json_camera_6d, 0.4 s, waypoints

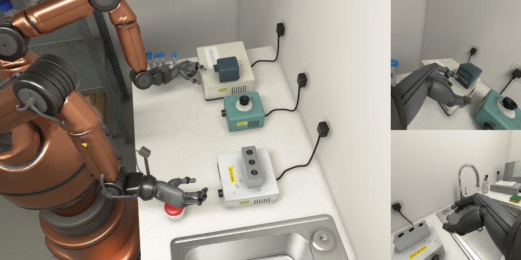R 6 147 970, 75 -13 64, 60 52 -60, 35, tips 13 16 105, 20 63 105, 5 63 105, -9 34 56. L 19 -199 1352, 92 39 7, -29 79 -54, 36, tips 13 -6 105, 13 -73 106, 5 -37 63, -9 -34 55. Camera 1118, -7 -58 -81
{"right": {"position": [0.006, 0.147, 0.970], "rotation": [0.261, -0.843, -0.471, 0.603, 0.523, -0.602], "gripper": 0.035, "thumb": [0.013, 0.016, 0.105], "index": [0.020, 0.063, 0.105], "middle": [0.005, 0.063, 0.105], "ring": [-0.009, 0.034, 0.056]}, "left": {"position": [0.019, -0.199, 1.352], "rotation": [0.268, -0.475, -0.838, -0.290, 0.790, -0.541], "gripper": 0.036, "thumb": [0.013, -0.006, 0.105], "index": [0.013, -0.073, 0.106], "middle": [0.005, -0.037, 0.063], "ring": [-0.009, -0.034, 0.055]}}

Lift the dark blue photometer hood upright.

{"right": {"position": [0.023, 0.187, 0.989], "rotation": [0.253, -0.856, -0.451, 0.348, 0.515, -0.783], "gripper": 0.035, "thumb": [0.013, 0.015, 0.105], "index": [0.020, 0.064, 0.105], "middle": [0.005, 0.063, 0.105], "ring": [-0.009, 0.034, 0.055]}, "left": {"position": [0.032, -0.188, 1.368], "rotation": [0.260, -0.486, -0.835, -0.289, 0.785, -0.547], "gripper": 0.037, "thumb": [0.013, -0.005, 0.105], "index": [0.013, -0.073, 0.106], "middle": [0.005, -0.037, 0.063], "ring": [-0.008, -0.034, 0.055]}}
